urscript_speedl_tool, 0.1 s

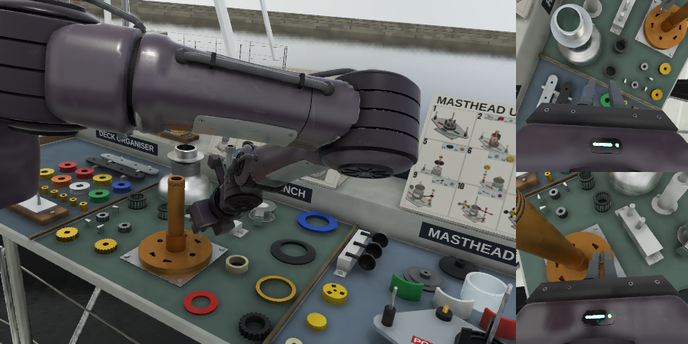R -91 444 776, -43 72 54, 79 0 61, 7. L -317 317 1006, 41 91 -7, -18 0 -98, 25. Base. Camera 501, 3 37 93, 100 -8 0

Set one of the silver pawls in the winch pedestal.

speedl(in_tool([0.000, 0.000, 0.000, 0.00, 0.00, 0.00]), a=5) # right
rq_move(255) # right
speedl(in_tool([0.000, 0.000, 0.000, 0.00, 0.00, 0.00]), a=5) # left
rq_move(198) # left
set_base([0.000, 0.000, 0.00])
